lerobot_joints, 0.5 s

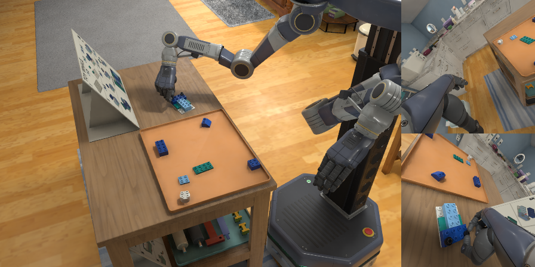R joints 51 48 -3 53 37 -99 -89, 477 -512 24, 0 -7 -100, 70 71 -4, 4, tips 18 33 106, 18 59 108, 6 45 63, -10 43 56, -22 42 51. L joints -44 49 65 135 -31 -116 -51, 382 238 180, 0 0 -100, -100 0 0, 96, tips 15 12 123, 21 -106 124, 4 -106 125, -13 -107 122, -28 -104 102. Torso joints 538. Camera 1009 638 920, -38 -66 -65, -84 53 -5
{"right_j1.pos": 50.6, "right_j2.pos": 47.7, "right_j3.pos": -2.7, "right_j4.pos": 53.2, "right_j5.pos": 37.1, "right_j6.pos": -98.7, "right_j7.pos": -88.7, "right_grip.pos": 4, "right_thumb_x.pos": 17.9, "right_thumb_y.pos": 33.4, "right_thumb_z.pos": 106.1, "right_index_x.pos": 18.2, "right_index_y.pos": 58.7, "right_index_z.pos": 108.2, "right_middle_x.pos": 6.2, "right_middle_y.pos": 45.3, "right_middle_z.pos": 62.5, "right_ring_x.pos": -10.0, "right_ring_y.pos": 42.6, "right_ring_z.pos": 55.7, "right_little_x.pos": -21.9, "right_little_y.pos": 41.8, "right_little_z.pos": 50.5, "left_j1.pos": -43.8, "left_j2.pos": 49.5, "left_j3.pos": 65.3, "left_j4.pos": 135.2, "left_j5.pos": -31.1, "left_j6.pos": -115.7, "left_j7.pos": -51.1, "left_grip.pos": 100, "left_thumb_x.pos": 15.1, "left_thumb_y.pos": 12.0, "left_thumb_z.pos": 123.1, "left_index_x.pos": 21.1, "left_index_y.pos": -105.7, "left_index_z.pos": 124.2, "left_middle_x.pos": 4.0, "left_middle_y.pos": -106.2, "left_middle_z.pos": 125.3, "left_ring_x.pos": -12.5, "left_ring_y.pos": -106.9, "left_ring_z.pos": 121.5, "left_little_x.pos": -28.1, "left_little_y.pos": -104.4, "left_little_z.pos": 102.2, "t1.pos": 538.3}

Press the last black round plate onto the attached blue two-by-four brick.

{"right_j1.pos": 50.6, "right_j2.pos": 47.5, "right_j3.pos": -2.8, "right_j4.pos": 53.4, "right_j5.pos": 36.9, "right_j6.pos": -98.8, "right_j7.pos": -88.6, "right_grip.pos": 8, "right_thumb_x.pos": 17.7, "right_thumb_y.pos": 30.3, "right_thumb_z.pos": 106.2, "right_index_x.pos": 17.1, "right_index_y.pos": 62.1, "right_index_z.pos": 108.2, "right_middle_x.pos": 6.2, "right_middle_y.pos": 45.3, "right_middle_z.pos": 62.4, "right_ring_x.pos": -10.5, "right_ring_y.pos": 42.1, "right_ring_z.pos": 56.3, "right_little_x.pos": -21.5, "right_little_y.pos": 41.8, "right_little_z.pos": 50.5, "left_j1.pos": -43.7, "left_j2.pos": 49.5, "left_j3.pos": 65.3, "left_j4.pos": 135.3, "left_j5.pos": -31.1, "left_j6.pos": -115.7, "left_j7.pos": -51.2, "left_grip.pos": 100, "left_thumb_x.pos": 15.0, "left_thumb_y.pos": 12.0, "left_thumb_z.pos": 123.1, "left_index_x.pos": 21.1, "left_index_y.pos": -105.7, "left_index_z.pos": 124.2, "left_middle_x.pos": 4.0, "left_middle_y.pos": -106.2, "left_middle_z.pos": 125.3, "left_ring_x.pos": -12.6, "left_ring_y.pos": -106.9, "left_ring_z.pos": 121.5, "left_little_x.pos": -28.2, "left_little_y.pos": -104.4, "left_little_z.pos": 102.2, "t1.pos": 538.3}
